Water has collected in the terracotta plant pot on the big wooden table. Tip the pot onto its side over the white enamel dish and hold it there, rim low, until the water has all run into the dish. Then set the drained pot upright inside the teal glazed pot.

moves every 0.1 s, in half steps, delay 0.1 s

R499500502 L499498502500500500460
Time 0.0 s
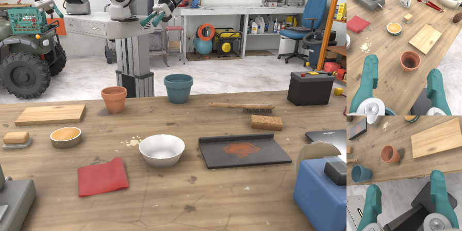C525 R371540562542570442409535476072e370447643 L473540536436554445440510580072e463450587

L497502498501500498460
L493508491503500495460
R497498501 L483518478509502489500
L472528465515504483500e484498476
L458540454520504479468e480498472
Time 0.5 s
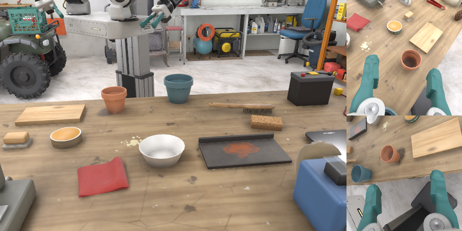C525 R371540563542570442409535477072e370447643 L472542534437557447441509580062e463450586

L443550447522504476500
L429554451524502475500
L419554461524504472500
L416552477523504474500
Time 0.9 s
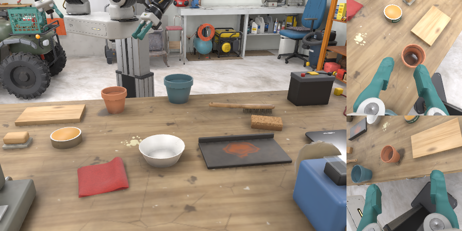C525 R371540562542570442409535477072e370447643 L462552524445573459445506583030e460450580

L414554495523504474500
L427550510519502476500
L440544518517502480500
L460530520514502485500
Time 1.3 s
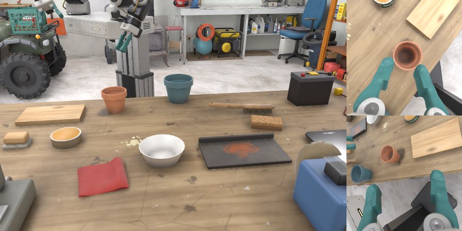C525 R371540562542570442409535477072e370447643 L446563521458586472448502585030e457451575

L476520516509502489500
L489510510
hold
hold
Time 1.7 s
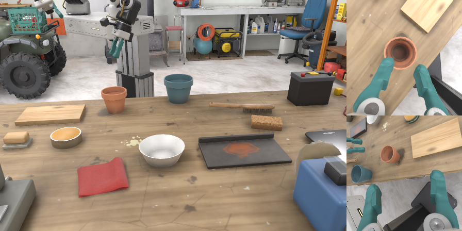C525 R371540562542570442409535477072e370447643 L440568524465591479449500586030e456451572

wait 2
L498498503
hold
L498496503
hold
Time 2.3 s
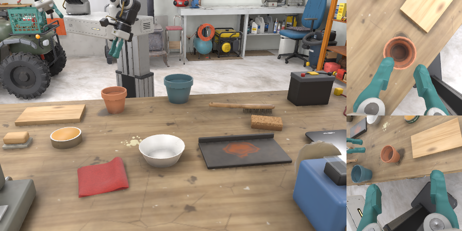C525 R371540562542570442409535477072e370447643 L440568524465591479449500586030e456451572

hold
hold
R499504502 L501504503
R499516502e500516500 L501516503e501516498
R501532503e499534502 L499532502e499534502
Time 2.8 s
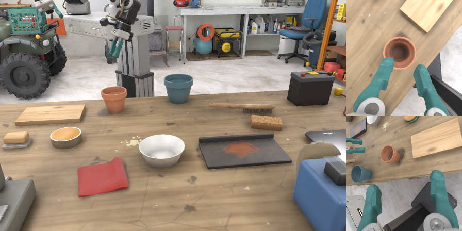C525 R371540562542570442409535476072e370447643 L440568524465591479449500586030e456451572

R501548503e500548500 L499546502501500498500e500548500
R499558502e499548490 L499556502e510552492
R498556503e497548489 L499556502e511552490
R499546502e499546497 L499548502e502548497
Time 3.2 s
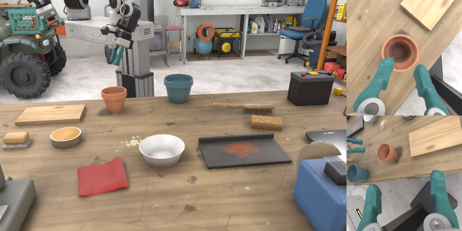C525 R371549562542570442409535477072e370455641 L440576524465591479449500586030e457459571

R501542503e501546503 L499542502e499544502
R499542502e501546503 L500540504e498544503
R498544503e500546500 L500542504e499546502
R499540502e501544503 L499540502e496544502
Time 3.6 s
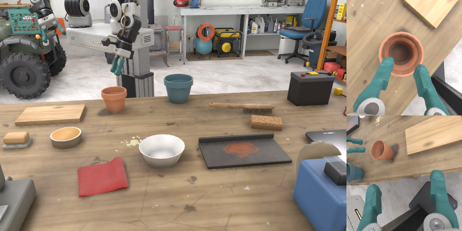C525 R371558562542570442409535477072e370464641 L440586524465591479449500586030e457469571

R501532503e503544514 L499532502e488540509
Re503528514 Le488524512
hold
R498498503 L499498502
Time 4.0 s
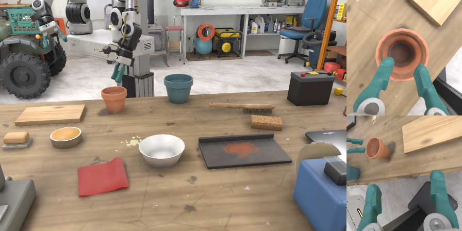C525 R371565562542570442409535477072e370472643 L440593524465591479449500586030e456476572

hold
hold
hold
L497512501
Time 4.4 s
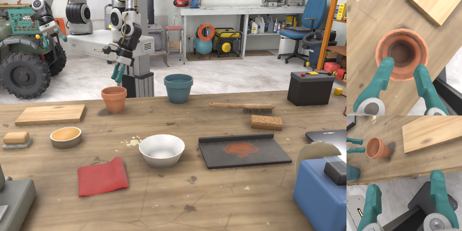C525 R371565562542570442409535477072e370472643 L440592524465591479449500586030e456476572

L496530500
L493554496
L490568494
L488570493
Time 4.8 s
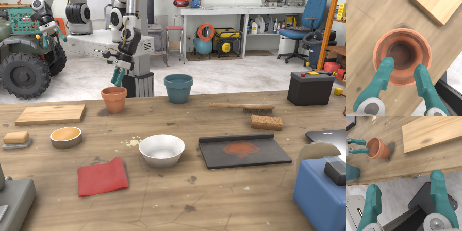C525 R370565563542570442409535477072e370472643 L439598524465591479449500586030e462480567

L491558495
L492540498
L495524501499498502540
L497512501499498502540
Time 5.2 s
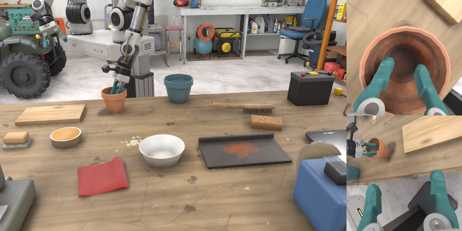C525 R371565562542570442409535477072e370472643 L437611522465591480449500586030e477492558

L499504502500500500540
L499500502500500500540
L499500502500500500539
hold
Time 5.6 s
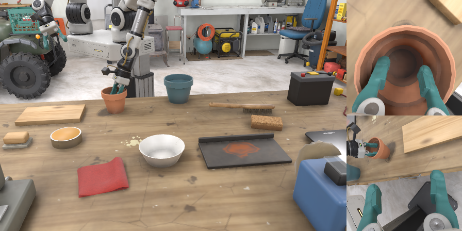C525 R371565562542570442409535477072e370472643 L437612522465591479449500586044e480495557

hold
L499498502
L499496502
L499488502
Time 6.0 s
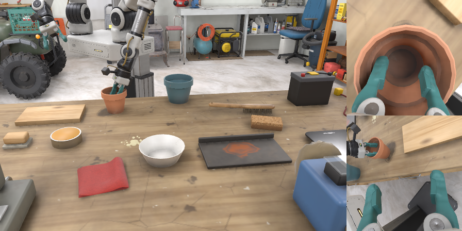C525 R371565562542570442409535477072e370472643 L437612522465591479449500586045e480495557

L499474502
L500452504
L498436503
L498438503
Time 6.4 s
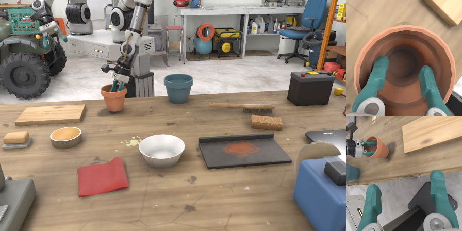C525 R371565562542570442409535477072e370472643 L437608522464591479449499586045e473489559

L497452501
L499474502
hold
hold
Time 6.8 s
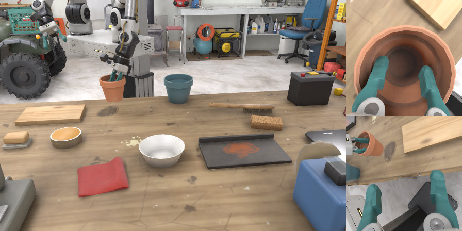C525 R370565562542570442409535477072e370472643 L437599522465591479449500586045e461480565

hold
L501496503
hold
hold
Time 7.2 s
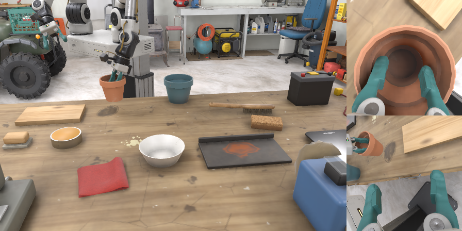C525 R371565562542570442409535477072e370472643 L437599522464591479449499586045e461480565

hold
hold
hold
hold
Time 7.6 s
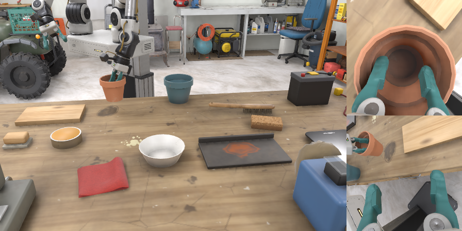C525 R371565562542570442409535477072e370472643 L437599522464591479449499586045e461480565

hold
hold
hold
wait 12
L505494496
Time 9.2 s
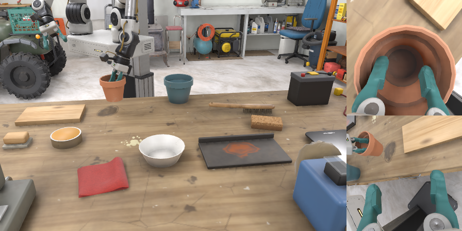C525 R371565562542570442409535477072e370472643 L437599522464591479449499586045e461480565

L511492486500498500500
L524488468498496499500
L537486450498494499500
L550484432500492500500
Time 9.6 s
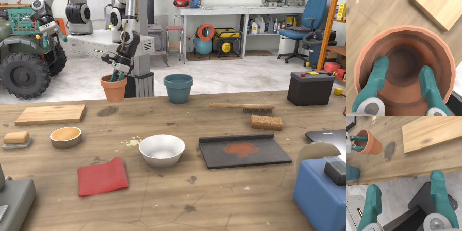C525 R371565562542570442409535477072e370472643 L439598519465591479448500585045e460480564

L558482418500490500500
L566482409500488500500
L568484406498488499500
L569486404498490496500
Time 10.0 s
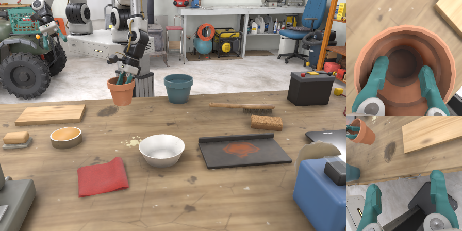C525 R371565562542570442409535477072e370472643 L450596503466591477442499582045e460483558

L569488404494490494500
L571488405492490490500
L573490406491490488500
L572490403489490484500e493542454
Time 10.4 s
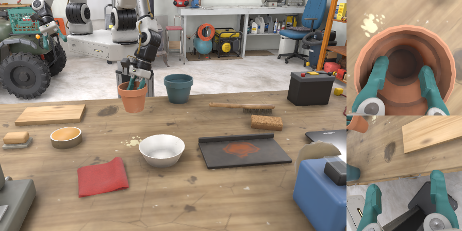C525 R371565562542570442409535477072e370472643 L464594483470592473437502578045e462490550

L572492403487490483500e488548451
L572492403485490482500e491552453
L574492404485492479500e492558455
L574492404481490477500e495564457
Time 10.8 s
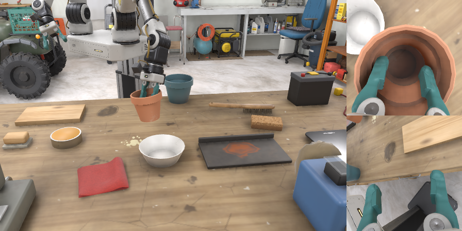C525 R371565562542570442409535477072e370472643 L479594464482592466433514573045e461500540

L574494404479490476500e499572460
L574494407479490473500e500582461
L571494409477492472500e504590465
L561494422478492475500
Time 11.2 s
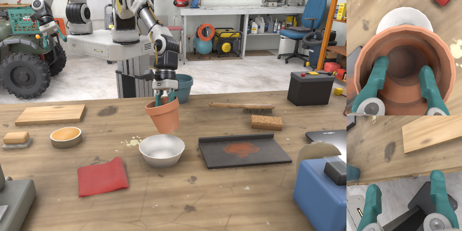C525 R371565562542570442409535477072e370472643 L493594444499589455433533566046e460515531

L549494438480494479500
L536492459486496485500
L522492478490498489500
L511492490494498494500
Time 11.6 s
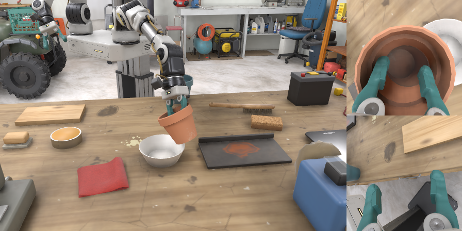C525 R371565562542570442409535477072e370472643 L503594431513583446436549560043e462531528

L503494499
hold
hold
hold
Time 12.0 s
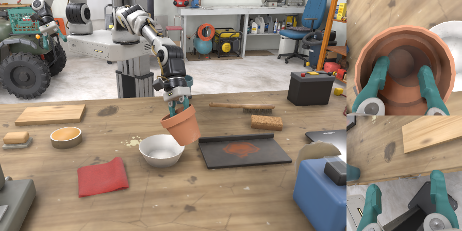C525 R371565562542570442409535477072e370472643 L505594429516582444437552558043e463534527

hold
hold
hold
hold
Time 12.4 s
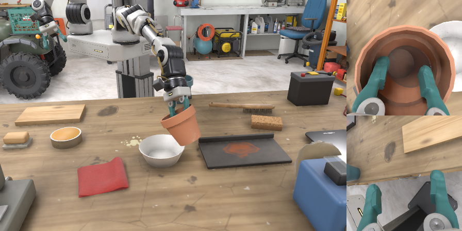C525 R371565562542570442409535477072e370472643 L505594429515581444437552558043e463534527

hold
hold
hold
hold
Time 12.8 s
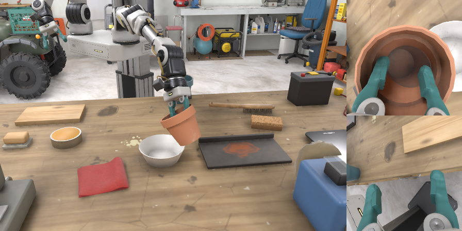C525 R371565562542570442409535477072e370472643 L505594429516581444437552558043e463534527

hold
hold
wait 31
L499494502496500495500
L499494497493500489500
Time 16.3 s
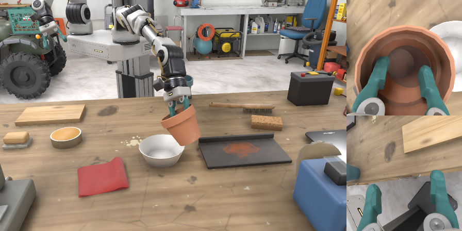C525 R371565562542570442409535477072e370472643 L505594429515581444437552558043e463534527

L500494493487500478500
L501496491482500471500
L498498492480500467500
L498498496479500469500
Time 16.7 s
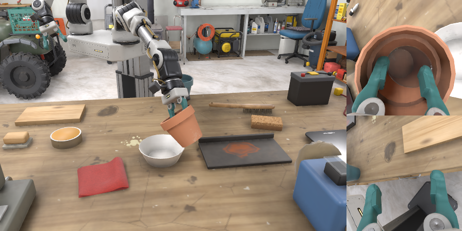C525 R371565562542570442409535477072e370472643 L505594427525574438444563554043e459531527

L498498499482500471500
L499498502484500472500
L496498502484500472500
L493500503483500474500
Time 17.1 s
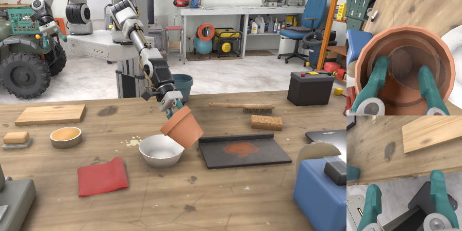C525 R371565562542570442409535477072e370472643 L505595426539560430459579545043e453529526

L493502503483500474500e480516495
L493502503483500474500
L494500506485498475500
L491498507485500475500
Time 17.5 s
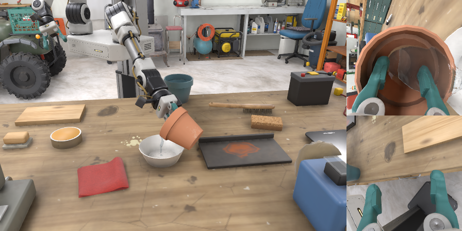C525 R371565562542570442409535477072e370472643 L504596425548543424475590535043e449532525

L491496507483500474500
L490494508483500474500
L489490507484500472500
L489488507482500471500
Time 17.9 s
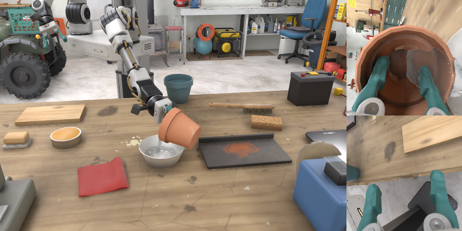C525 R371565562542570442409535477072e370472643 L502596426555526420491596525043e444537524

L486488508482500468500
L485486510480500467500
L484486511480500467500
L487488511482500471500
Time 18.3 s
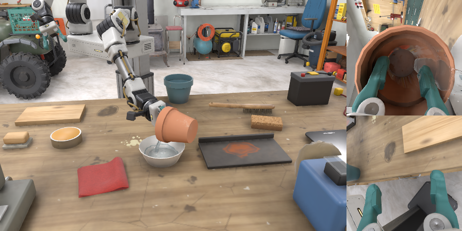C525 R371565562542570442409535477072e370472643 L500594427558504418512598513043e440544524

L490490508486500480500e492542505
L493492508491500488500e493530503
Le495518501
hold
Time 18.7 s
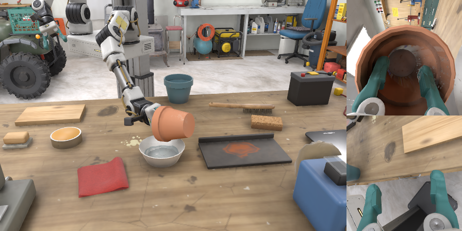C525 R371565562542570442409535477072e370472643 L498593428557488419527596504043e439551525

hold
hold
hold
hold
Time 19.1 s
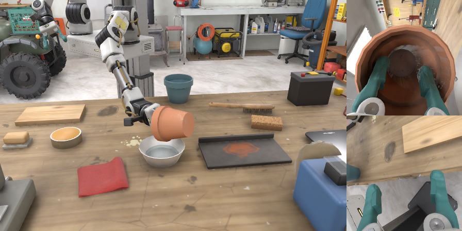C525 R371565562542570442409535477072e370472643 L498593428557487419527596504043e438552525

hold
hold
hold
hold
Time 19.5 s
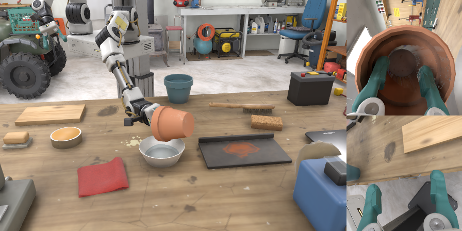C525 R371565562542570442409535477072e370472643 L498593428557487419527596504043e438552525

hold
hold
hold
hold
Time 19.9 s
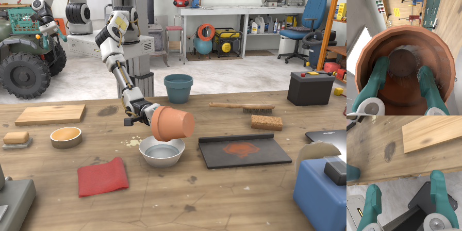C525 R371565562542570442409535477072e370472643 L498593428557487419527596504043e438552525

hold
hold
hold
hold
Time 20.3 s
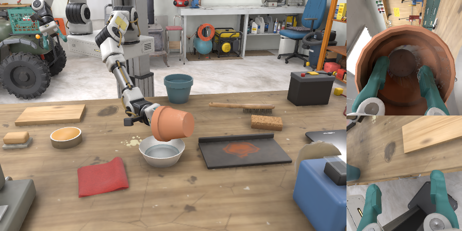C525 R371565562542570442409535477072e370472643 L498593428557487419527596504043e438552525

hold
L500492507496496502500
L502486515494492506500
L505478526489486514500e475484499
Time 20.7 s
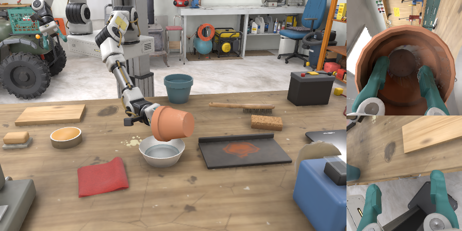C525 R371565562542570442409535477072e370472643 L498593428558487419527596504043e438552525

L506472536483482520500e461480502
L507470546480478525500e457476502
L509472555479474527500e451472508
L511472560479474527500e451476508
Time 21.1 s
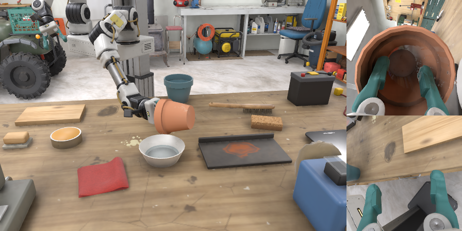C525 R371565562542570442409535477072e370472643 L499589434568488428514599497043e431547525

L510472562477474526500e452478511
L509474566477474526500e456474511
L510476569479472527500e466462510
L510476573479472527500e472450511
